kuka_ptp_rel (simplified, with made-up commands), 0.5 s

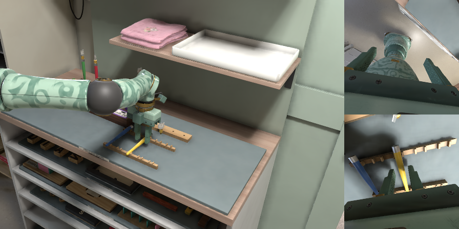R joints 64 92 -74 86 121 -92 -135, 340 -605 906, -8 4 -100, -41 -91 0, 30. L joints 132 13 -87 100 164 -116 128, 349 -2 1213, 0 0 -100, 0 -100 0, 110. Torso joints 325. Base. Camera -634 -789 1609, 85 7 -52, 11 -99 5

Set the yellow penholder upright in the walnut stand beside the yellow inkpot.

R: PTP_REL {A1 -0.35, A2 -2.99, A3 0.01, A4 -4.37, A5 -0.55, A6 0.40, A7 -1.72}
L: PTP_REL {A1 -0.06, A2 -0.07, A3 -0.04, A4 -0.14, A5 -0.02, A6 -0.04, A7 -0.06}
